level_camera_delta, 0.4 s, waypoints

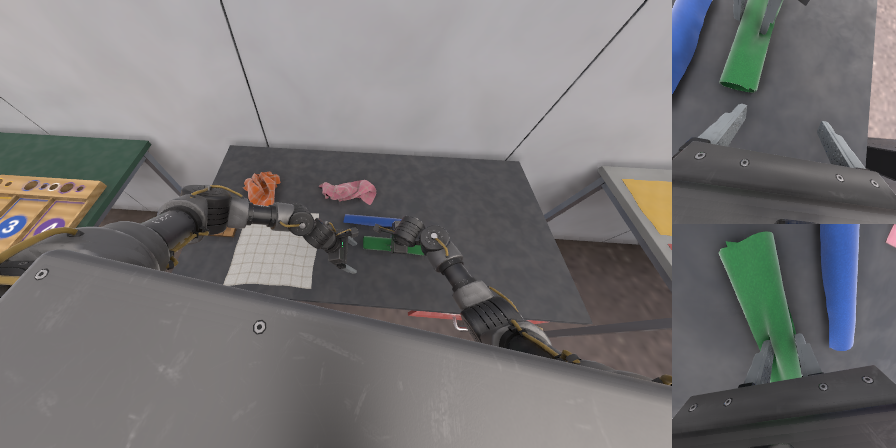R 226 796 378, 3 96 29, 9 -29 95, 31. L 63 780 310, 57 82 -4, -6 0 -100, 100. Base. Head 12 60. Camera 1623, 0 87 50, 100 0 0

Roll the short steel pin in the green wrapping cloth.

R501501506470500502494 L500500500 B500500500
